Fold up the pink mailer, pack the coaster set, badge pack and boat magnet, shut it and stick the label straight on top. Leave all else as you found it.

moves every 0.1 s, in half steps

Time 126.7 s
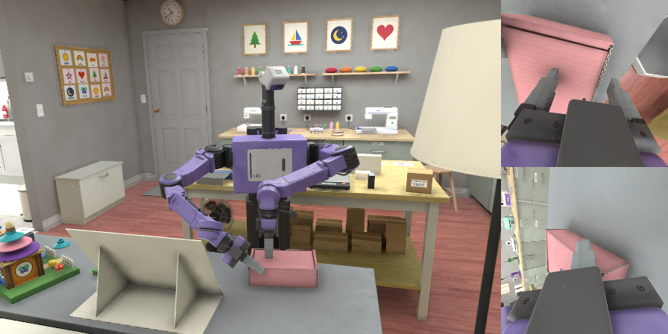C514 R507656514578556474438574474000e419607597 L513657547499599489507511599080e588580585

hold
hold
R480466495 L500474504
R462434498 L504442500503500502460
R454418531 L527428481506500510460e541476510
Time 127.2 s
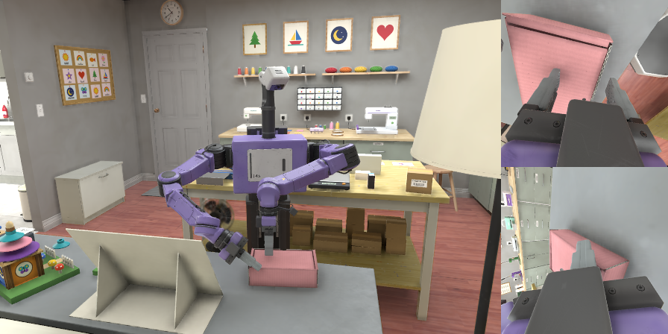C514 R504651514578556474438574474000e417605597 L514653547499599489507511599059e589579586

R456428574499502497530 L553436461507500520460e574500513
R444446592506508485500 L577452443509500528476
R423460587512514468500 L587462435510500534500
R402466572517524455500 L590464430509502536500
R388470560519534448500 L589464432509502536500
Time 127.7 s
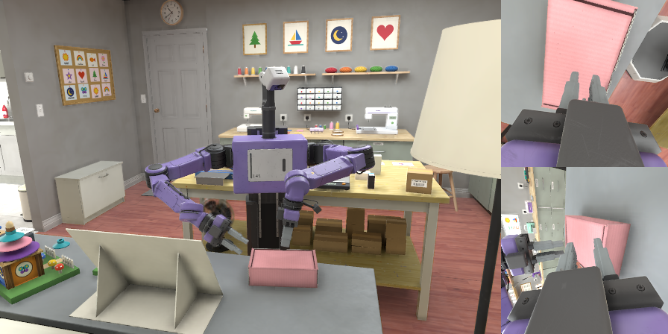C514 R490641529584545469449584484030e400601613 L528643536479598495506506600020e604580589

R382472551519542448500 L589462432510502534500e565534524
R379476545519550451500 L591464433510500534500
R380482539520554454500 L593464432509500536500
R386490533521554457500 L588466433509500533500
R414496524515540470500 L565474452506500525500
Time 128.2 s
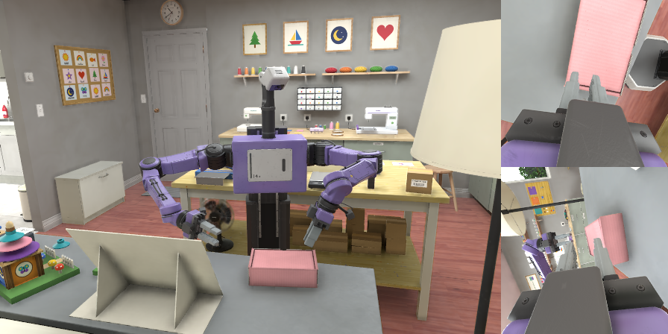C514 R467636537581523446478597508030e388600637 L546636522457590502506501600020e614586592

R449500512510524483500
hold
hold
hold
hold
hold
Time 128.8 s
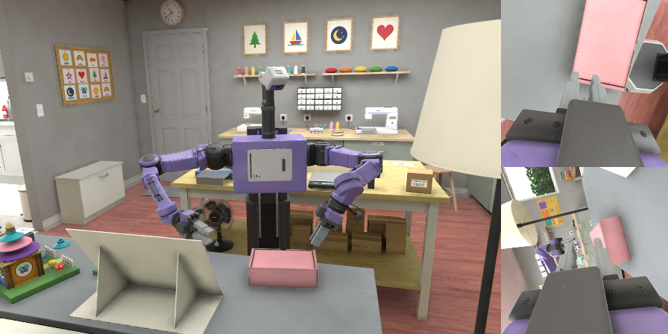C514 R463637538578521441483598513030e387598643 L549635520453588503506500600020e615587592

B500500504
B500500512
B500500521
L503500499 B500500530
R504500500 B500500538
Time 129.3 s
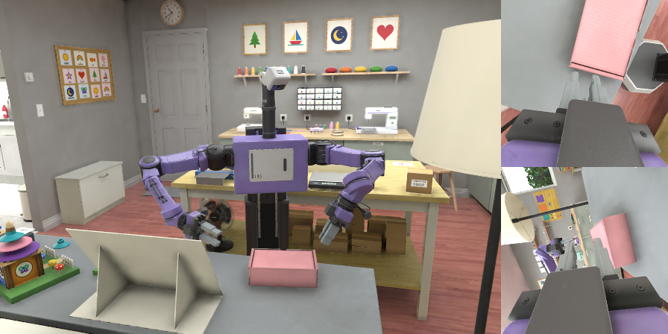C514 R472637534582521446482598512030e389598636 L559635523453588500499500600020e619587598

B500500545
L502500501 B500500552
B500500559
L503500502 B500500565
B500500570
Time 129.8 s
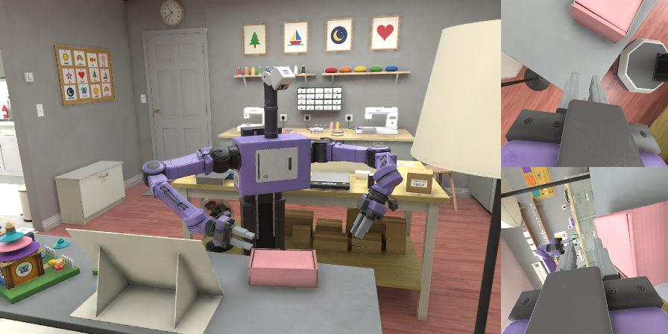C514 R503637528591521465480598508030e399598610 L590635535454588490478500598020e632587619

R502500501 B500500575
R502500501 B500500579
B500500581
B500500583
B500500585
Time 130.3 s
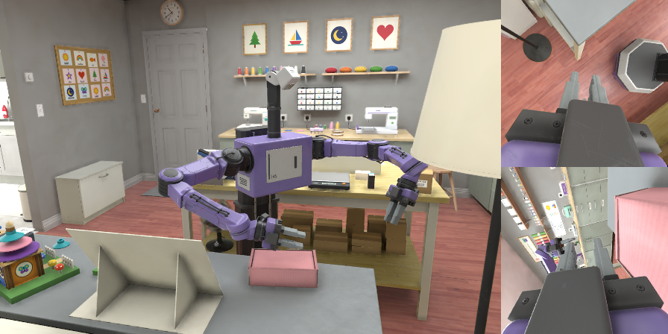C514 R547637529597521493479598502030e422598578 L628635562459588477451500587020e643587654

L501500503 B500500585
R502498501 B500500584
B500500583
B500500581
B500500577
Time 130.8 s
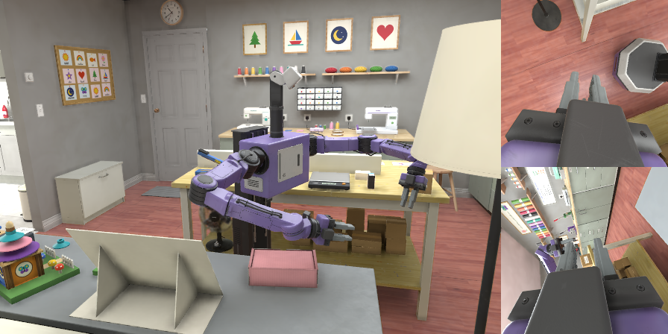C514 R589637545595521523479598495030e456598553 L657635600468588466427500568020e644587693

R498500499 B500500572
B500500568
L499498497 B500500562
B500500556
R498500499 B500500549
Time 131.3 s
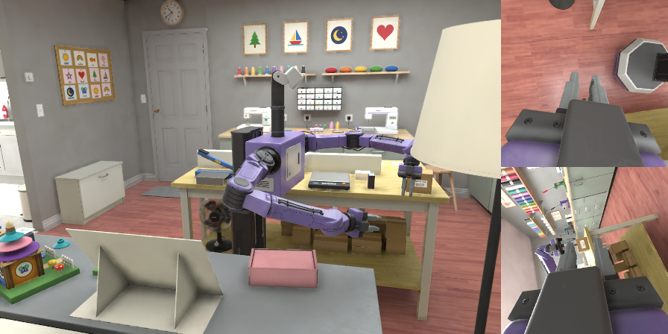C514 R617637564587521544481598490030e487598541 L671635634477588459413500549020e635587722

B500500542
L498500499 B500500533
B500500525
R497500498 L499500497 B500500517
L498500496 B500500508
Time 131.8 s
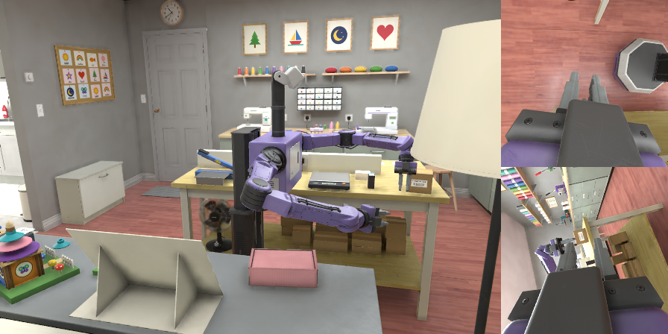C514 R628637574582521552482598489030e503598539 L674635649481588457408500540020e629587735

B498500502
B493500499
R498498499 B487500499
B481500499
B475500500
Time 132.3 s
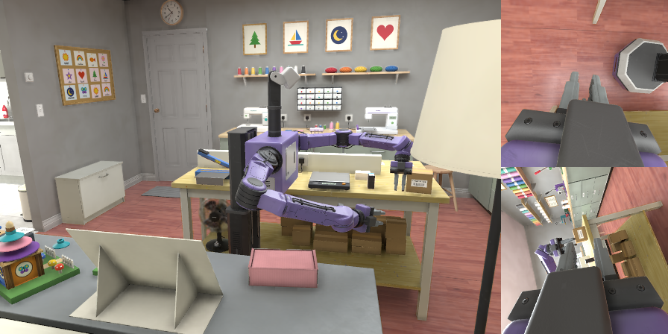C514 R622637576582521552482598489030e498598540 L668635650481588457408500540020e624587737

B469500500
B463500500
B457500500
B452500500
B448500500
